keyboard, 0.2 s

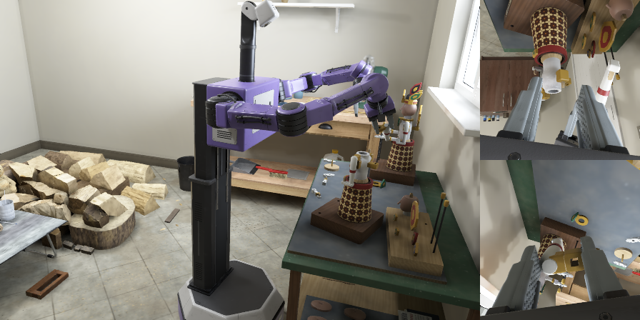R 548 360 1392, 42 81 41, -90 42 11, 43. L 520 345 1571, -8 73 -68, 93 -20 -32, 37. Base. Camera 750, 1 34 94, 100 -3 0

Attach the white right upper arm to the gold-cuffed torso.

R> a3 f3 s3 k12 q8 x10 L> a21 r5 w6 i3 j1
